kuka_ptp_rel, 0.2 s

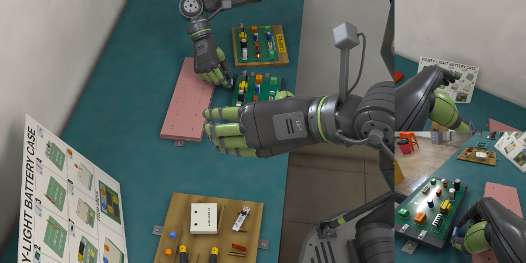R joints 54 47 -58 57 114 -94 -62, 437 -300 24, -51 14 -85, 25 97 0, 8, tips 15 30 125, 16 62 126, 6 44 70, -10 40 62, -21 40 56. L joints 62 64 -10 108 90 -82 72, 467 282 463, 22 -81 -55, -96 -27 1, 96, tips 15 12 123, 21 -106 124, 4 -106 125, -13 -107 122, -28 -104 102. Torso joints 408. Base. Camera 552 880 1022, -1 -71 -71, -100 7 -5

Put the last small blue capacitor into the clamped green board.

R: PTP_REL {A1 1.51, A2 -0.87, A3 0.09, A4 -1.92, A5 -0.32, A6 -1.37, A7 -0.10}
R: GRIP(0.0)
R: SET_ring({ring_x 0.0, ring_y 0.5, ring_z -1.0})
R: SET_little({little_x -0.9, little_y 0.3, little_z -0.7})
